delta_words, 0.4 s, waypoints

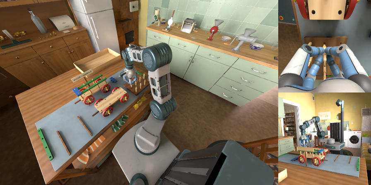R -71 588 581, 0 100 1, -5 -1 100, 7, tips 0 -13 156, 13 0 157, 0 13 157, -13 0 157. Base. Camera 1490, 0 79 62, 100 0 0

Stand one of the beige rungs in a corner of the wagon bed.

R left 50 up 62 near 44 tipaway 0 close 7t500513493i480500488m500479487r520500488 B500500500
